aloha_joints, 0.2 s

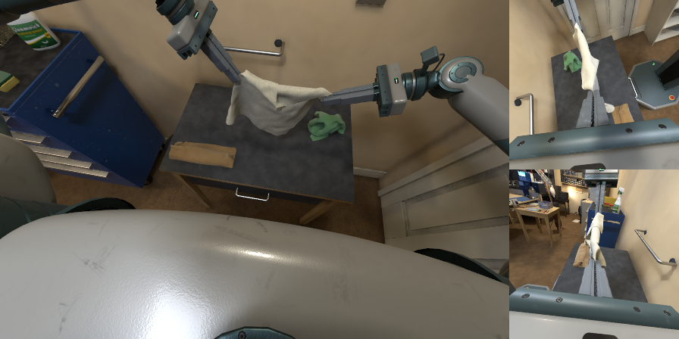R joints 51 59 -55 112 126 -52 -60, 535 -133 1075, 1 92 -39, 100 -1 1, 2. L joints 97 53 -89 119 107 -62 -36, 534 127 1121, 5 -54 -84, -98 13 -14, 2. Torso joints 769. Base. Camera 115 9 1471, 41 6 -91, 15 -99 0
[1.688, 0.922, -1.559, 2.080, 1.872, -1.087, -0.621, 0.02, 0.896, 1.024, -0.967, 1.954, 2.192, -0.902, -1.052, 0.02, 0.769, 0.000, 0.000, 0.000]

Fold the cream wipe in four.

[1.614, 0.970, -1.547, 2.076, 1.897, -1.016, -0.683, 0.00, 1.011, 1.024, -1.008, 1.995, 2.101, -0.946, -0.891, 0.03, 0.769, 0.000, 0.000, 0.000]
